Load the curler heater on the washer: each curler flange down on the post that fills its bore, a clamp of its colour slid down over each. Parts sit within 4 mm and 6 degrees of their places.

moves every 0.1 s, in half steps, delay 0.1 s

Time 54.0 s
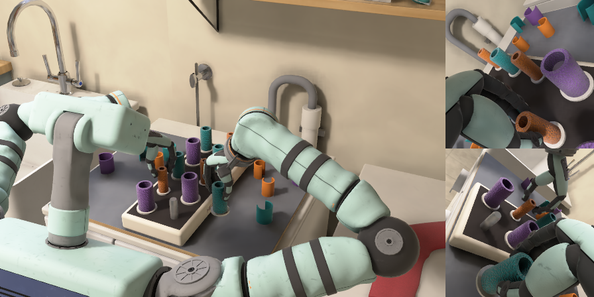C530 R494647459501600500437501578025t513520604i518557605m503557605e560627392 L462655494501600498423499436023t513480605i517444605m503444605e376631505

R411488535t501513497i500492498m500495498 L481446558502512499500t500515500i500484500m500484500
R414494533 L475474586500516500500t500511500i500488500m500488500
R431498527t501515496i499490497m501494498 L471494603500520500500
R453498517 L468500606502520499500
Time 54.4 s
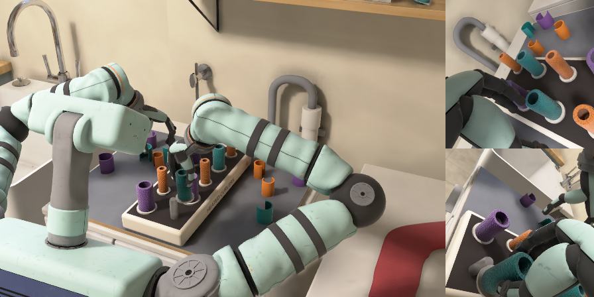C530 R475645467501600499437501578024t513520604i518557605m503557605e554623416 L458647509500600497416499445053t513494605i517428606m503428605e372632505

R474498506 L469502604504520500500
L471504603504520500500
L473508602503520501500e520538507
Rt501516496 L473512602503520501500
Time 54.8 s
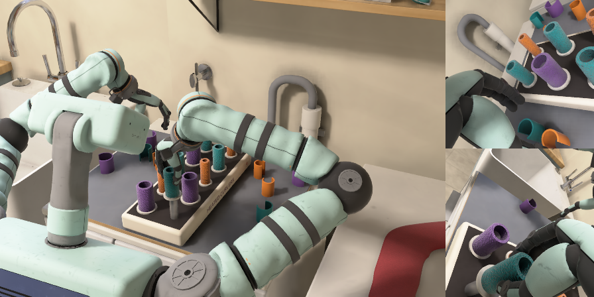C530 R470645469500600500437500578024t513520604i518557605m503557605e550621423 L451648533501600498409500459055t513495605i517427606m503427605e369641506

L473520602503520501500
L472528600503520501500
L477542590503520501500
Rt501514497i499491498m500494499 L479554576504520500500
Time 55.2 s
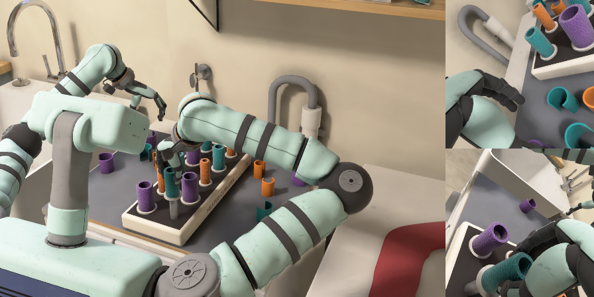C530 R470645469500600500437500578024t513520604i518557605m503557605e550621423 L445654555500600498404500474055t513495605i517427606m503427605e376645507

L486552549504516500500
R499496498t501513497i499492498m500495499 L494542522503510501500
Rt501511497i500493498 L498524505503506501500
Rt501508499i500495499m501497499 L499506498503502501500
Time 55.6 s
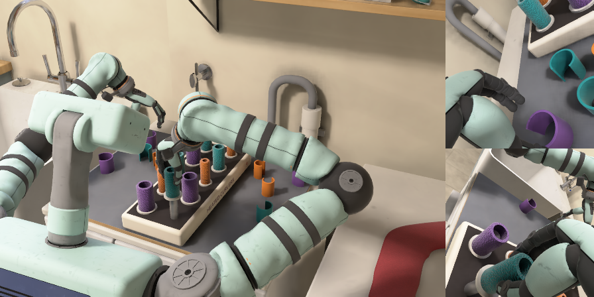C530 R470645469500600500437500578024t513520604i518557605m503557606e550621423 L443665565500600499401500484055t513495605i517427606m503427605e383648507

Rt500506499i500496499
Rt500505499i499497499
Rt500505499i499498499m500498499
hold
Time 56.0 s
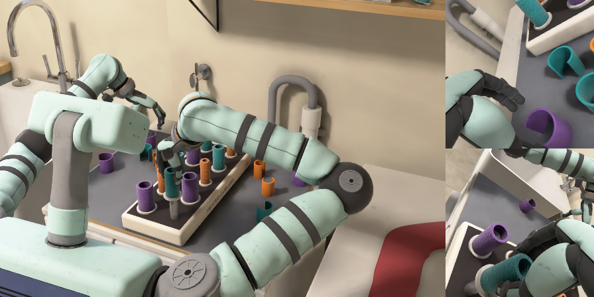C530 R470645469500600500437500578025t513519605i518557605m504557606e550621423 L443665565500600500401500484055t513495605i517427606m503427605e383648507

Rt500507498i500497499
Rt501511498i500494499m500496499 L500496494
Rt501514497i500492499m500495499
Rt501516496i500490498m500494498 L500496494
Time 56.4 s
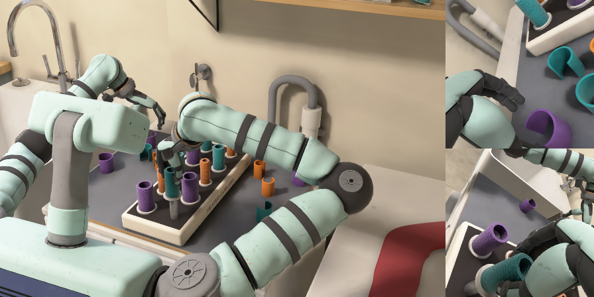C530 R470645469500600500437500578024t513520604i518557605m503557606e550621423 L443665565500600500401500484055t513495605i517427606m503427605e383648507

Rt501514497i499491498
Rt501510497i499493498m501495498
R499498498t500506499i499496499m501497499 L498500496
R501500497503500501500t500505499i500497499m501498499 L498504496
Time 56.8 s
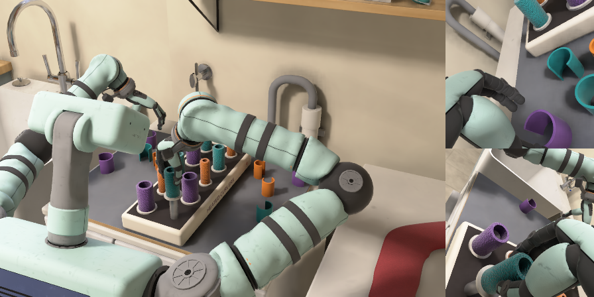C530 R470645469500600500437500578024t513520604i518557605m503557605e550621423 L443665565500600500401500484055t513495605i517427606m503427605e383648507

R501504497 L499512498
R498506496503500501500t500507499m500497499 L501520497
R499508498t501509498i500495499m500496499 L500524496t500497500i500503500m500504500
R499510498t501511498i499494499 L498524496t500495500i500508500m500505500
